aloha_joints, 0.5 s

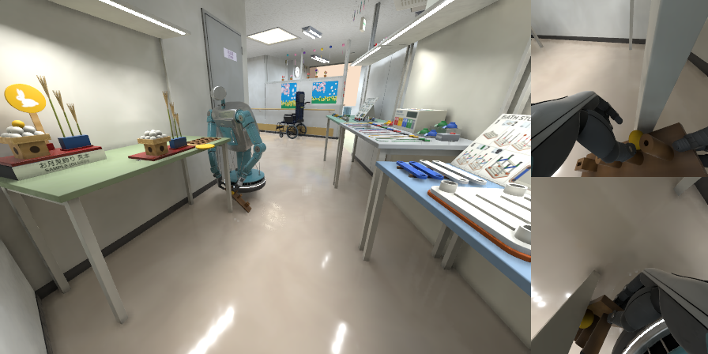R joints 46 -8 -82 31 58 -38 107, 331 86 230, -35 78 -52, 12 -51 -85, 7, tips 14 32 125, 19 53 126, 4 55 125. L joints 18 32 -75 74 122 48 -1, 309 187 243, 27 -51 -82, -69 -69 20, 26, tips 15 -18 124, 15 -75 125, 6 -43 74. Torso joints 22. Base. Camera 1389 1541 1036, -70 -62 -37, -66 75 -1
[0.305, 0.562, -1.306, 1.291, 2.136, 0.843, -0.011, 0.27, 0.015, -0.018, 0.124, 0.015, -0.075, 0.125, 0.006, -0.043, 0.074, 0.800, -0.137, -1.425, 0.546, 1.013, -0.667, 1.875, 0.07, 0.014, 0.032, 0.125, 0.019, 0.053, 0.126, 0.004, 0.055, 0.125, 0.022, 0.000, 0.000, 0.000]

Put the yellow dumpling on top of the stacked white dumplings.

[0.329, 0.486, -1.305, 1.172, 2.107, 0.810, 0.026, 0.27, 0.015, -0.018, 0.124, 0.015, -0.075, 0.125, 0.006, -0.044, 0.074, 0.800, -0.132, -1.420, 0.553, 1.023, -0.668, 1.864, 0.00, 0.019, 0.067, 0.109, 0.019, 0.032, 0.116, 0.005, 0.044, 0.121, 0.022, 0.000, 0.000, 0.000]
